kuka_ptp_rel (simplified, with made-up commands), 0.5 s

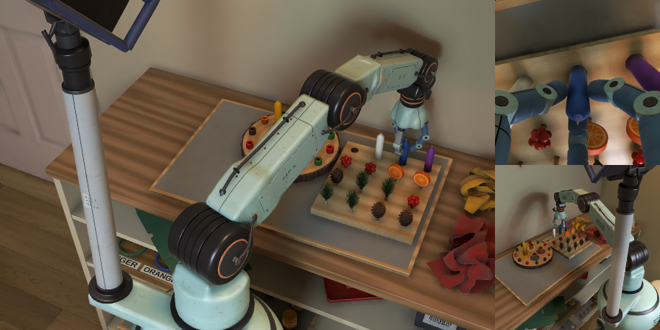R joints 16 60 46 2 67 114, 649 -189 92, 1 0 -100, -65 -76 -1, 21, tips 0 -18 147, 16 9 147, -16 9 147. Torso joints 296. Base. Camera -690 -456 1258, 64 35 -68, 45 -89 -4

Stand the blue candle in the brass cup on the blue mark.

PTP_REL {A1 0.03, A2 -0.81, A3 0.02, A4 -0.01, A5 0.77, A6 0.00}
GRIP(0.0)
SET_thumb({thumb_x 0.0, thumb_y 12.6, thumb_z -6.3})
SET_index({index_x -15.9, index_y -9.2, index_z -10.2})
SET_middle({middle_x 16.2, middle_y -9.5, middle_z -10.2})
